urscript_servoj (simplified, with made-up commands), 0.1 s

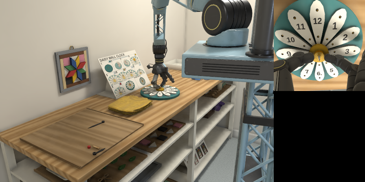R joints 43 66 -13 89 23 27 39, 497 -574 49, -1 -3 -100, -31 -95 4, 25, tips 0 -25 158, 30 122 159, 0 23 160, -30 125 157. Torso joints 743. Base. Camera 4 1023 583, 37 -87 -32, -93 -38 -3
servoj([0.7468, 1.1441, -0.2322, 1.5479, 0.4049, 0.4744, 0.6802])
rq_move(214)
set_thumb([0.000, -0.025, 0.158])
set_index([0.030, 0.122, 0.159])
set_middle([0.000, 0.023, 0.160])
set_ring([-0.030, 0.125, 0.157])
set_torso([0.743])
set_base([0.000, 0.000, 0.0000])

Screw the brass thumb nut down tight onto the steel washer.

servoj([0.8260, 1.1293, -0.1248, 1.5561, 0.2267, 0.4379, 0.3231])
set_thumb([0.000, -0.026, 0.158])
set_index([0.030, 0.126, 0.155])
set_base([0.000, 0.000, 0.0001])
